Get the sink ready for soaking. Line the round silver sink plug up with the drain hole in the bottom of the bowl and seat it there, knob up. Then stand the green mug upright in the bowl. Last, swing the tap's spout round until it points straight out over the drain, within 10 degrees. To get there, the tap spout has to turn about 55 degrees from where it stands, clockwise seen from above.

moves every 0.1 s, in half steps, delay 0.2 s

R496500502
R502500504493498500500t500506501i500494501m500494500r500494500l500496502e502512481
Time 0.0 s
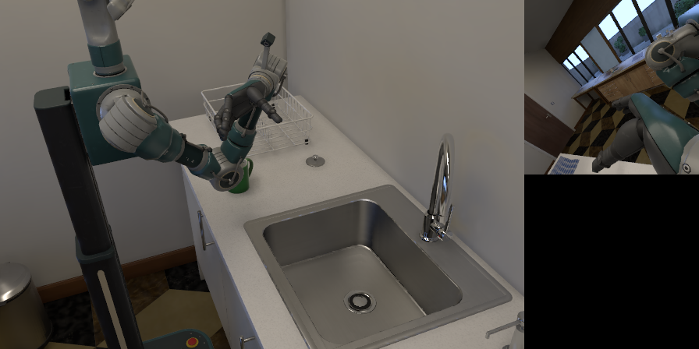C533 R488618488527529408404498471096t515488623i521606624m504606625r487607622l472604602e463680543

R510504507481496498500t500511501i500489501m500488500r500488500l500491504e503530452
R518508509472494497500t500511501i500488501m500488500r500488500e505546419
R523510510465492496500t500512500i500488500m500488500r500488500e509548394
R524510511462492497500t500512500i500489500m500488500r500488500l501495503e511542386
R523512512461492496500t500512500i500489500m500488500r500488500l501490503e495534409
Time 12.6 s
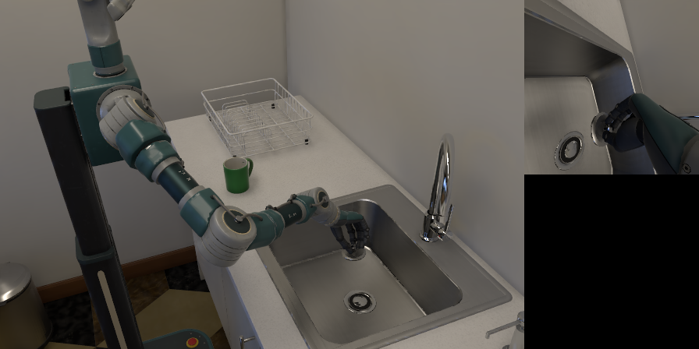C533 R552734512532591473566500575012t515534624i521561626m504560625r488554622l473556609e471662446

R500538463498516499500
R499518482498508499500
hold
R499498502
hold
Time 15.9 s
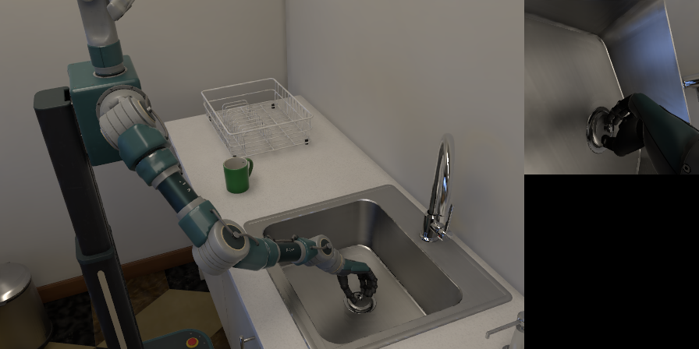C533 R555763502527591468577500564031t515525625i521572625m504569626r488568622l472570609e468676456

Ri500497500
R497490500t500496500i500500501m500504500r500505500l500505500
R497464500t500491500i500505500m500510500r500510500l500509500e509476482
R494434505500498500500t500486500i500512500m500514500r500513500l500514500
R483412520500488500500t500483500i500516500m500517500r500514500l500515499
R465408536500476503500t500482500i500517500m500517500r500517500l500515497
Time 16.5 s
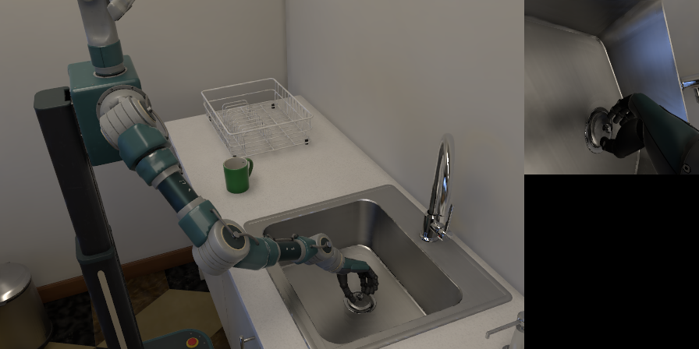C533 R555758502528591468576499565044t515518625i521576625m504576625r488577622l472578609e469671452

R457408548500468503500t500482499i500516500m500517500r500518500l500513495
R451414553502462504500t500486499i500511500m500514500l500511495
R448416556502462504500r500509499
R448418556500462503500i500503500
R445418557500462503500
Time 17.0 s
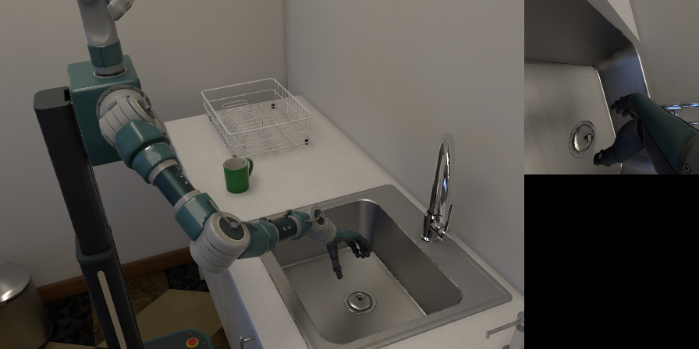C533 R548738511533591475561500579092t515493624i521601626m504600625r487600622l472599605e470661444

R447418555502460504500
R445420557502460504500
R445422557500460503500
R443424557502462501500
R443426557503462502500
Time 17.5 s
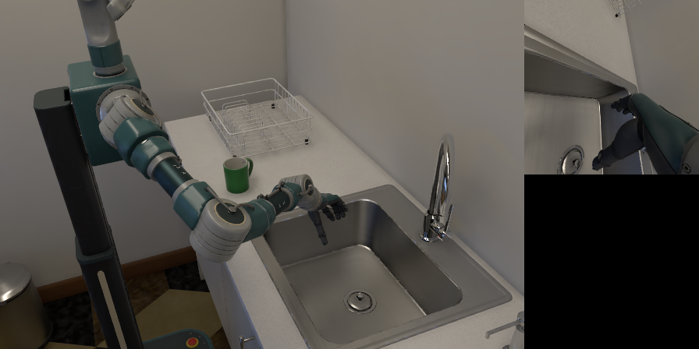C533 R535717525538592487531501595096t515490624i521602626m504604625r487604621l472603603e472649439

R440428557503462502500
R440430557502460501500
R435434557502460501500e520480513
R433438557502462501500
R431446556503462500500
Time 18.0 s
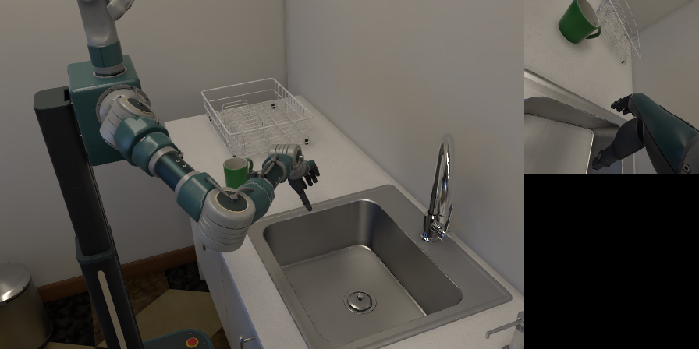C533 R520699540539592501497500600096t515490624i521602626m504604625r487604621l472603603e475643439

R427454555503462500500
R425466554503462500500
R425474557501462498500
R427486555501460498500
R424494555500460500500
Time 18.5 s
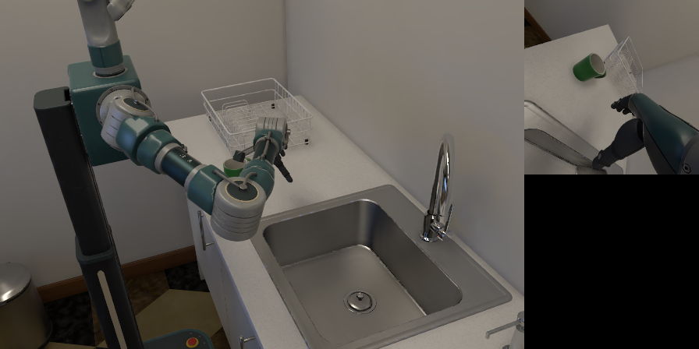C533 R501685556536592517460499592096t515490624i521602626m504604625r487604621l472603603e483642447

R425502554500462500500
R425506554501462498500e528516553
R423512553503462500500e525516556
R423516553502462501500
R427522551500464500500
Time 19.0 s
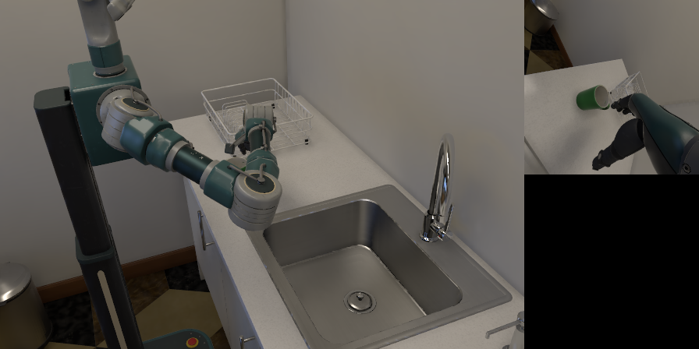C533 R483685570530591529431499573096t515490624i521602626m504604625r487604621l472603603e490647461

R434522548501466498500
R447520538501474498500
R461514526500482500500
R479508512500490500500
hold
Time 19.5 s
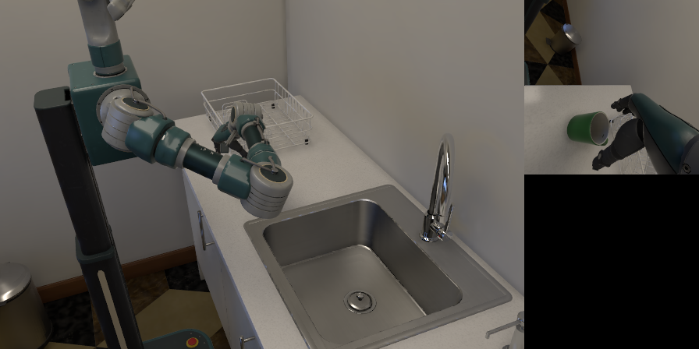C533 R467690581521591536414500552096t515490624i521602626m504604625r487604621l472603603e494652474

hold
hold
R498504503
R501524508
R506548512
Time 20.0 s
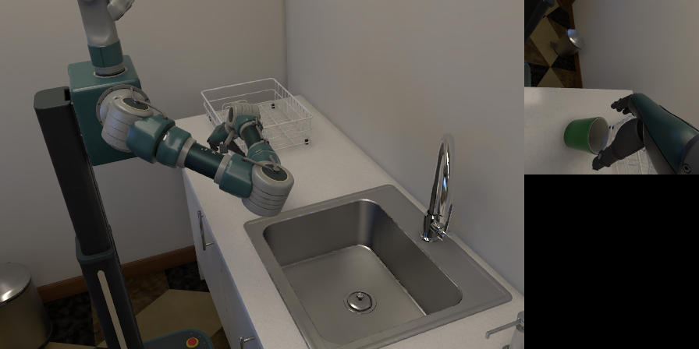C533 R465691583520591537412499548096t515490624i521602626m504604625r487604621l472603603e494653476

R510562517
R509562522t500502501i499500500m500498500r500497500l500498501
R507552520t500506502m500499500
R505538516t500502501i500501500m500498500r500498500l500499500
R501520508t500504501i501500500
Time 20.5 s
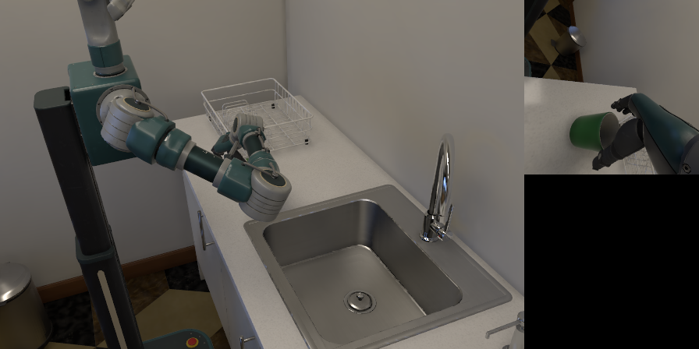C533 R468703587519591537412499548096t515491624i521601626m504603625r487603621l472601604e492660479

Rt500509502i500496501m500497500
Rt500516503i500493502m500496501
Rt500519502i500492502m500495501r500496500l500497502
Rt501530500i499485502m500492500
Rt501527499i499484502
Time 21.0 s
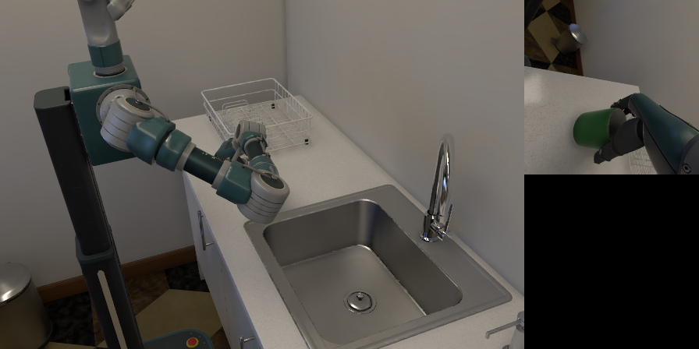C533 R468707588519591537412499548082t515502627i521598627m504599626r487602621l472601604e492661480

Rt501526498i499482502m500492500r500497500l500498501
Rt501526497i499483501m500491500l500498501
R496500502501500498500
Rt501527497r500498500
Rt501528497m501491500l500498501
hold
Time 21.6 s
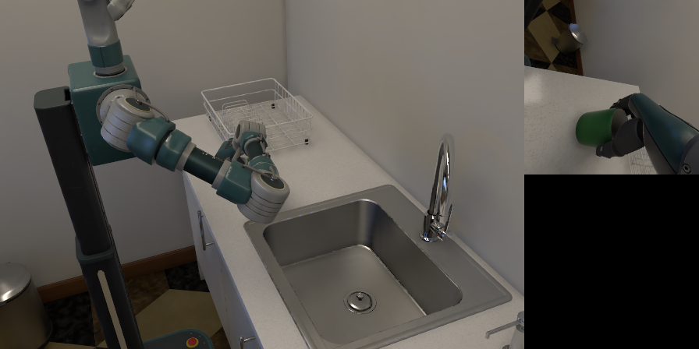C533 R468707588520590538412500548072t516508627i521593627m504596626r488596621l472597606e492661480

R499494502
R502468497
R511440488
R534440461
R558458436t499527497e497456430
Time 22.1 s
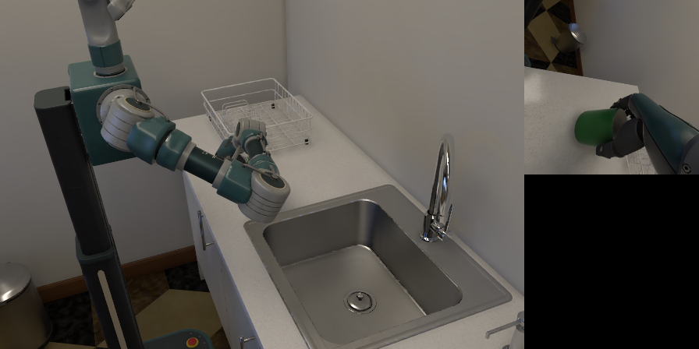C533 R470702587520590538412500548072t516508627i521594627m504596626r488594621l472595607e493658479

R573474419e488458416
R575480419500502500500
R575486419
R573486419
R573488419
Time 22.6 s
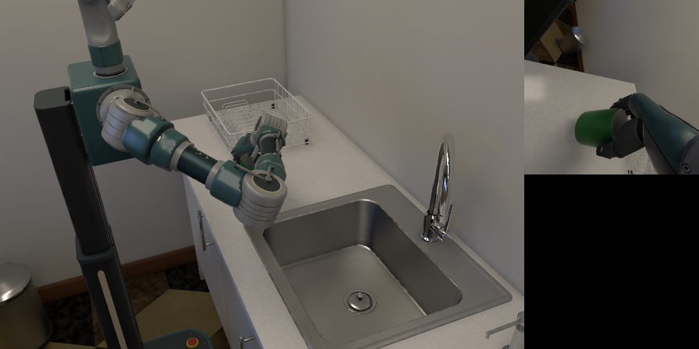C533 R485695569520590537412500548072t515508626i521594627m504596626r488594621l472595607e490650463

R574490418
R575496416e476476455
R575500416e479478462
R574504418500500497500e480484467
R573512419e486492479
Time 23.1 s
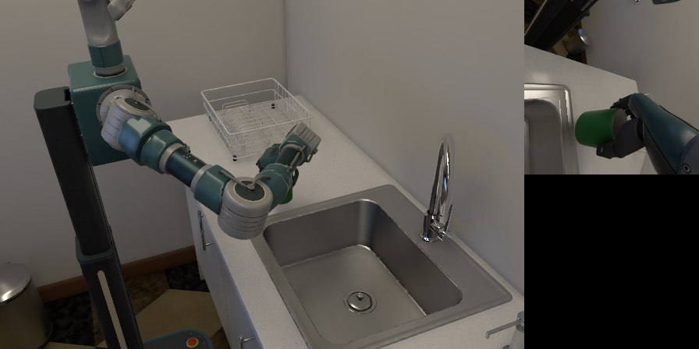C533 R507693545520591537412499548072t515508626i521594627m504596626r488594621l472595607e482643447

R570528423e490498487
R568544429e495504496
R561564441
R555578456
R549592471
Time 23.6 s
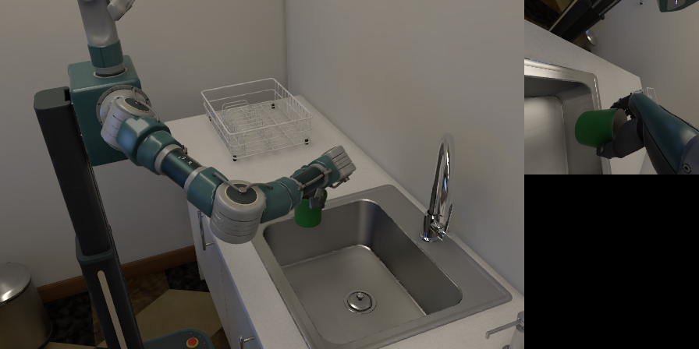C533 R525703526520590538412499548072t515508626i521593627m504596626r488594621l472595607e480644445

R545598484
R538604493
R531604498e519544562
R522602501
R513596502t501527497i500483500m499490500r500499500
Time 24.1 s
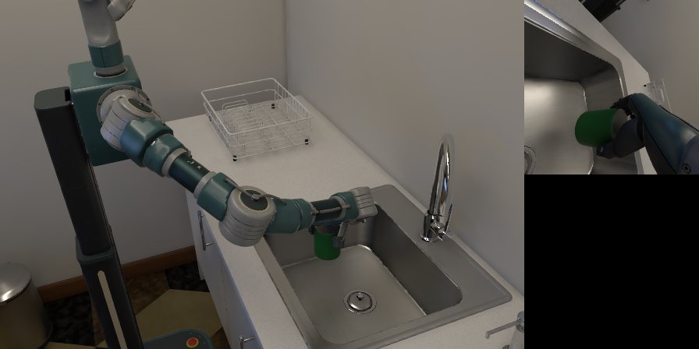C533 R536726522519591538412499548072t515508626i521593627m504596626r488594621l472595607e483653454

R503582502
R499562502
R496544499
R496530499t501528496m500489499r500499500l500499500
R497514500
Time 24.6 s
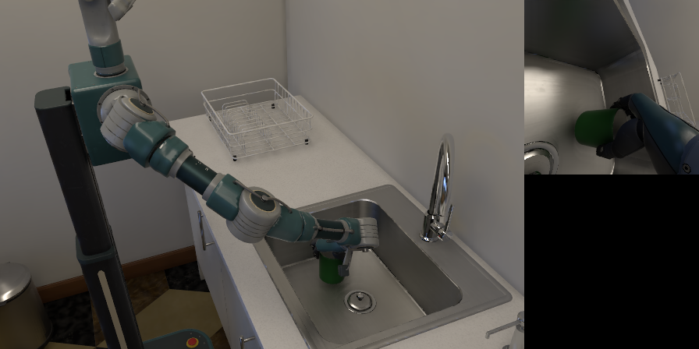C533 R539749522519591538412499548072t515508626i521593627m504596626r488594621l472595607e486665470

R497504500498500499500
Rt501530496i499482500m500489500r500498500l500499501
hold
R498502503t501523497i500487500m500491500
R498500503t500508500i500496501m500497500r500500501l500501500
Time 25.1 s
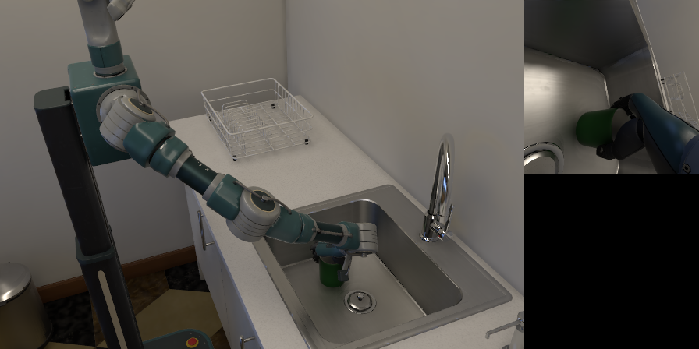C533 R539750522519591538412499548072t515508626i521593626m503595625r488593621l472593608e486666471

Rt500500501i500500501m501500500r500501500
Rt500499500i500501500m500501500r500502500l500502499
Rt500499500i500501500m500502500r500503500l500503499
Rt500499500i500502500m500503500r500503500l500504498
Rt500497501i500503500m500504500r500505500l500506498
hold
Rt500495500i500502500m500503500r500505500l500504498
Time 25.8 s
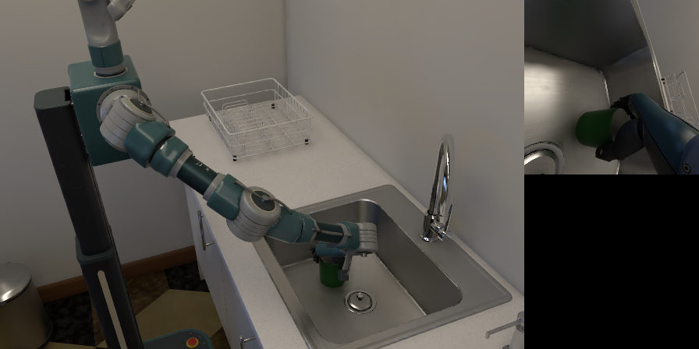C533 R539751522520591537412499548079t515504626i521596627m503598625r487596621l473595607e486666472

Rt500493499i500502500r500504500l500505498
R497492500t500492498i500504499m501503500r500504500l500506497
R497464500t500493498i500504499l500503498
R497430500500502500500t500498499i500501499m501497500r500496500l500497501e500464453
R502404491503510502500t500504500i500494500m500490500r500490500l500493504e498454439
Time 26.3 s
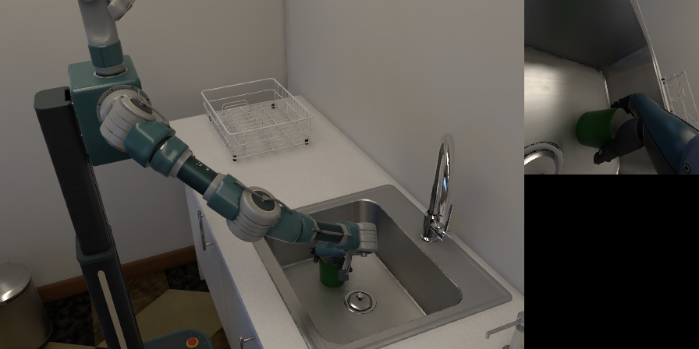C533 R539750522520591537412499548091t515496625i521600626m503602625r487603621l472602604e486666471

R506396482505518506500t500505500i500493500m500490500r500495500e494454441
R512404471507526510500t500505500m500495500r500495500l500495503e489462447
R517414468509534514500t500504500i500496500m500498500r500497500l500499501
R519420462511536516500t500504500i500498500m500498500l500498501
R519422462511538516500t500513501i499493501m500495500
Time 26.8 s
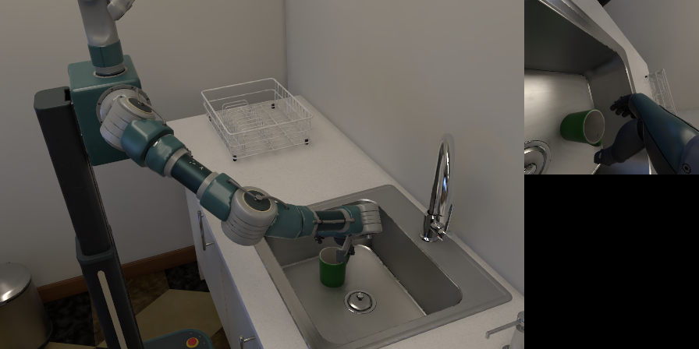C533 R541727517521590537420494560081t515499625i521595626m504594625r487595621l472595607e483654454

R519422462510536513500t500503500i500499500m500499500
R518422463510536513500t500498500m500501500
R519422462510536513500
R516424462511538516500e480466463
R518426463511538516500
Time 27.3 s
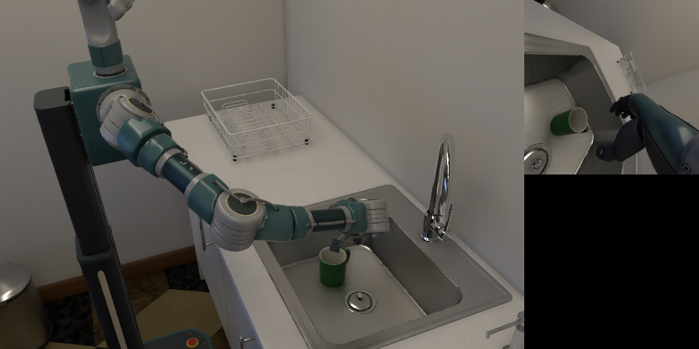C533 R546709508522590539443480579072t515505625i521591626m504591625r487593621l472594607e478648445

R518426463509536514500
R518426463510536513500
R518426463510536513500
R516428462510536513500
R518430463509536514500
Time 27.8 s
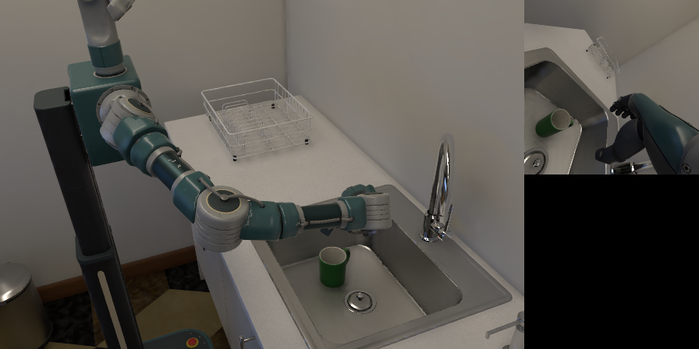C533 R551688497523589540478465591075t515502625i521592626m504592625r487593621l472594607e470638434

R516430465511538516500
R518432466512538514500
R518434466510536513500
R517436468510536513500
R518438469510536513500
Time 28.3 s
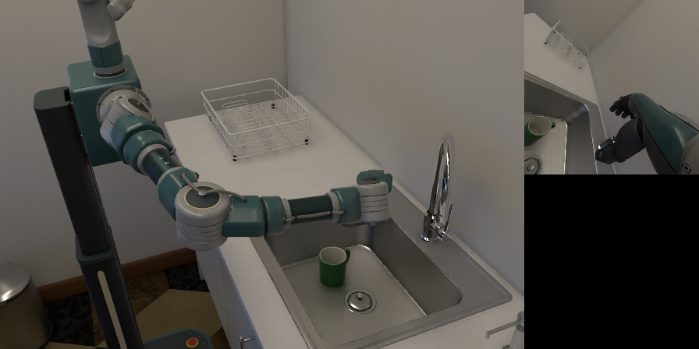C533 R556671487524588540513456589075t515502625i521592626m504592625r487593621l472594607e464631428

R518440469510536513500
R519442472509536514500
R518444473509538514500
R519448474509538514500
R518450476510536513500
